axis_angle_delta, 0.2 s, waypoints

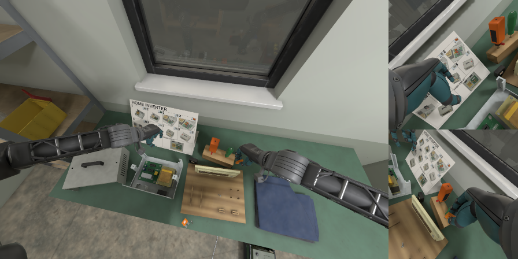R 441 -152 263, -10 6 -99, 87 49 -6, 4, tips 15 38 124, 23 57 125, 7 57 125, -10 43 56. L 476 258 231, -1 0 -100, -94 35 1, 26, tips 15 -18 124, 15 -75 126, 7 -43 74, -10 -41 66. Base. Head 11 59. Camera 227 13 827, 51 10 -86, 20 -98 0

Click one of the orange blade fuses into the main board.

right position: 0.3 0.5 0.5; rotation: -0.24 -0.49 0.84 8.7; gripper: 0.0; thumb: 0.2 2.1 -0.8; index: -0.1 -1.0 -0.4; middle: -0.1 -1.2 -0.6; ring: 0.0 0.0 0.0
left position: 0.0 -0.1 0.0; rotation: 0.96 -0.12 0.26 0.1; gripper: 2.6; thumb: 0.0 0.0 0.0; middle: 0.0 0.0 0.0; ring: 0.0 0.0 0.0
base: 0.0 0.0 0.0
head: 0.1 0.0
